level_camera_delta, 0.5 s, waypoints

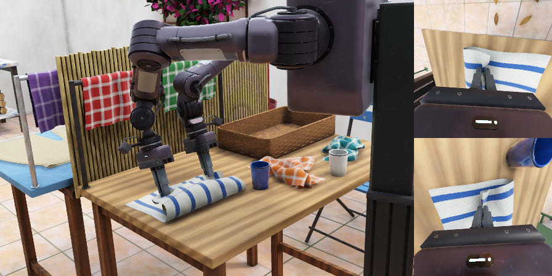R -22 532 1361, 23 94 -25, 64 -34 -69, 2. L -146 518 1202, 23 94 -26, -64 34 69, 8. Camera 583, -2 29 96, 100 5 0

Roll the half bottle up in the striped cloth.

R499500501500500500501 L500500501500500500497
